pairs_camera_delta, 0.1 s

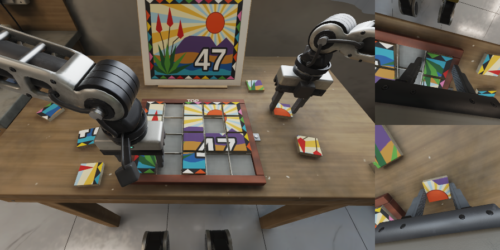R 285 -53 500, 0 61 79, 98 15 -11, 51. L -99 83 384, 0 61 79, -100 0 0, 66. Base. Head -1 53. Camera 387, 0 -61 -80

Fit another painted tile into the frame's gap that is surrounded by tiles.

R: position x=+0 y=-3 z=-4 rotation rx=+0.0 ry=+0.0 rz=+0.0 grip=-5 | L: position x=+0 y=-4 z=-5
